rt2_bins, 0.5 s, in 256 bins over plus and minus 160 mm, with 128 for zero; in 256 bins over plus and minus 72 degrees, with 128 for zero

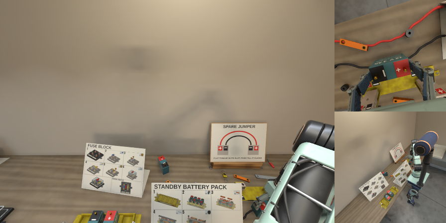R 330 -413 58, 0 0 -100, 0 100 0, 110. Base. Camera 12 135 797, 90 0 -44, 0 -100 0

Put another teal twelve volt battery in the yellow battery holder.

0 139 145 194 128 127 133 75 128 128 128
